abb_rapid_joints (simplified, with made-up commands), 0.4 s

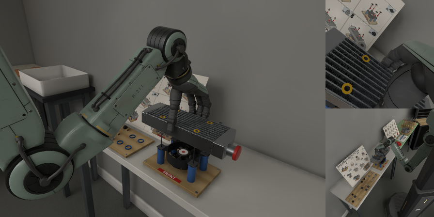R joints -40 7 125 6 -97 -10, 421 341 166, 0 -4 -100, 60 80 -3, 105, tips 19 -9 149, 28 115 150, 6 116 150, -16 116 146. Torso joints 735. Base. Camera 384 -228 445, -5 92 -39, 100 7 4
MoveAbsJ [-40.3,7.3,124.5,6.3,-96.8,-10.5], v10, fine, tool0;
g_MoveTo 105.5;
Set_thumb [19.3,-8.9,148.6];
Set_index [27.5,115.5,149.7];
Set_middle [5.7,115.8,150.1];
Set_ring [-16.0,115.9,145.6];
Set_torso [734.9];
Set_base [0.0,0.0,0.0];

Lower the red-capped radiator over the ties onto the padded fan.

MoveAbsJ [-40.3,2.9,119.5,6.2,-87.1,-11.5], v150, fine, tool0;
g_MoveTo 90.3;
Set_thumb [18.8,33.0,151.6];
Set_index [27.0,89.7,150.6];
Set_middle [6.0,98.8,149.6];
Set_ring [-15.5,109.1,146.1];
Set_base [-0.2,0.0,0.0];
